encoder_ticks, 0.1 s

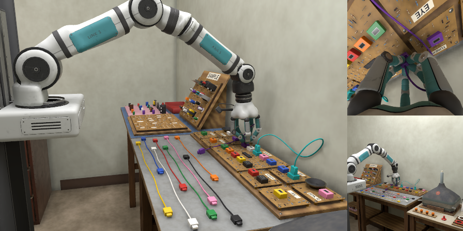R joints -3 55 70 0 48 5, 756 39 52, 12 0 -99, 99 -2 12, 9, tips 0 -13 144, 15 -2 142, 7 11 142, -7 10 142, -15 -3 143. Torso joints 622. Base. Camera 237 -888 373, 24 95 -22, 97 -24 0
2011,2672,2844,2043,2597,2100,9,0,-13,144,15,-2,142,7,11,142,-7,10,142,-15,-3,143,622,0,0,2048

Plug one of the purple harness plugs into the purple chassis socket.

2011,2674,2843,2043,2595,2100,31,0,-24,147,23,-8,147,15,20,147,-15,19,147,-22,-7,148,622,0,0,2048
